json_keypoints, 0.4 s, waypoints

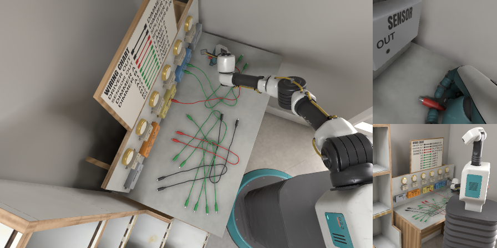R 238 -805 780, 32 -15 -93, -43 -90 0, 10, tips 17 29 107, 18 65 108, 6 44 74, -10 41 66, -22 39 59. Base. Camera 403 -122 1985, 1 -29 -96, -99 15 -6
{"arm": {"points": [199.8, -786.2, 891.7, 245.0, -791.0, 779.7, 231.8, -818.3, 779.6], "thumb": [17.0, 29.0, 106.6], "index": [18.0, 64.8, 108.3], "middle": [6.0, 43.7, 73.9], "ring": [-10.3, 40.6, 65.9], "little": [-21.7, 39.0, 59.3]}, "base": [0.0, 0.0, 0.000]}

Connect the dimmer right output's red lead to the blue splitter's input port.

{"arm": {"points": [199.3, -786.1, 885.8, 244.8, -791.3, 773.9, 231.6, -818.5, 773.8], "thumb": [17.0, 28.8, 106.7], "index": [18.0, 64.8, 108.2], "middle": [6.0, 43.7, 74.1], "ring": [-10.4, 40.5, 65.3], "little": [-21.0, 39.1, 58.8]}}
